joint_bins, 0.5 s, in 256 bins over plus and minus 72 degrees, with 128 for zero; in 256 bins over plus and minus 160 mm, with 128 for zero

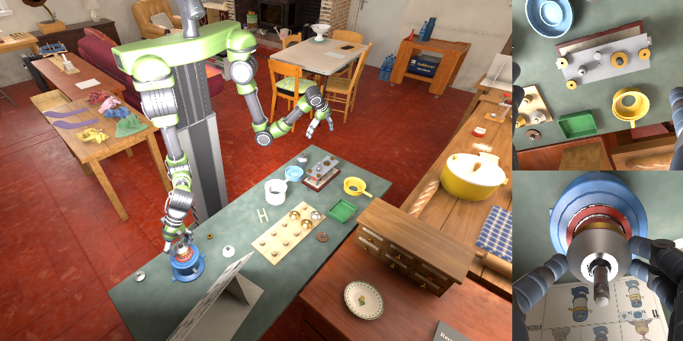R joints 27 -9 126 -31 -91 -132, 361 -423 928, 1 1 -100, -13 99 1, 51, tips 0 -34 145, 12 34 146, -12 34 147. L joints 35 9 133 -23 -106 -158, 385 480 1067, 0 0 -100, 34 94 0, 126, tips 0 75 145, 12 -74 147, -12 -74 147. Torso joints 666. Base. Camera 1036 -610 1875, -55 51 -66, 70 71 -3

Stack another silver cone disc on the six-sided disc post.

128 126 124 128 132 131 97 128 125 128 128 130 128 128 130 129 128 128 128 128 128 128 255 128 128 128 128 128 128 128 128 128 128 128 128 128
